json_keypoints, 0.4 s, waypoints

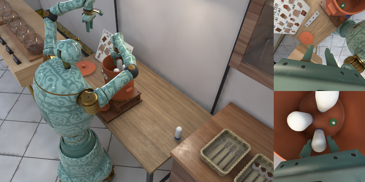R 488 48 350, 0 0 -100, -90 44 0, 50. L 410 268 569, -6 10 -99, -85 -52 0, 39. Base. Camera -256 -1067 1429, 44 54 -72, 77 -64 -1
{"right": {"points": [488.2, 48.0, 470.4, 519.2, 32.7, 350.3, 456.8, 63.4, 350.4]}, "left": {"points": [417.3, 255.6, 688.5, 384.3, 252.3, 569.4, 434.7, 283.4, 569.3]}, "base": [0.0, 0.0, 0.000]}

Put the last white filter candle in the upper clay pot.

{"right": {"points": [489.0, 48.2, 492.8, 520.0, 32.6, 372.8, 457.7, 63.5, 372.8]}, "left": {"points": [417.3, 255.4, 688.5, 384.3, 252.1, 569.4, 434.7, 283.2, 569.3]}, "base": [0.1, 0.1, 0.000]}
